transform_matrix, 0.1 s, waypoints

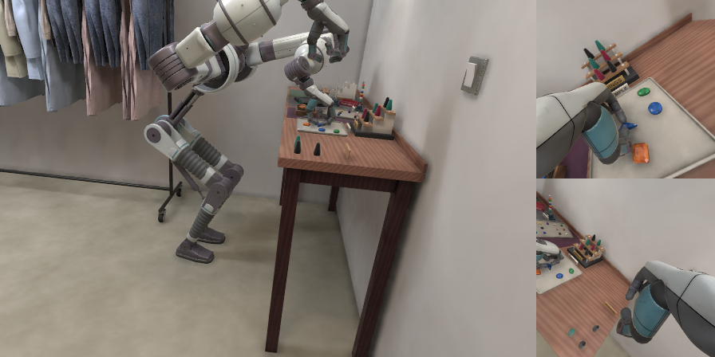R 612 -582 1171, 1 1 -100, 91 42 1, 8, tips 24 37 133, 26 78 135, 9 54 92. L 604 -207 886, 4 -3 -100, -99 -13 -3, 2, tips 24 -42 133, 27 -74 135, 9 -54 88. Camera 674 -1746 1270, -16 91 -39, 97 21 9
right matrix: -0.422 0.906 0.007 0.612 0.907 0.422 0.005 -0.582 0.002 0.008 -1.000 1.171; gripper: 0.008; thumb: 0.024 0.037 0.133; index: 0.026 0.078 0.135; middle: 0.009 0.054 0.092
left matrix: 0.131 -0.991 0.036 0.604 -0.991 -0.132 -0.031 -0.207 0.035 -0.032 -0.999 0.886; gripper: 0.002; thumb: 0.024 -0.042 0.133; index: 0.027 -0.074 0.135; middle: 0.009 -0.054 0.088

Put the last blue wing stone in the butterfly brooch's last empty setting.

right matrix: -0.422 0.906 0.007 0.612 0.906 0.422 0.005 -0.582 0.002 0.008 -1.000 1.170; gripper: 0.009; thumb: 0.024 0.037 0.134; index: 0.026 0.079 0.136; middle: 0.009 0.054 0.093
left matrix: 0.131 -0.991 0.036 0.604 -0.991 -0.132 -0.031 -0.207 0.035 -0.032 -0.999 0.898; gripper: 0.000; thumb: 0.024 -0.046 0.132; index: 0.027 -0.070 0.133; middle: 0.009 -0.054 0.083
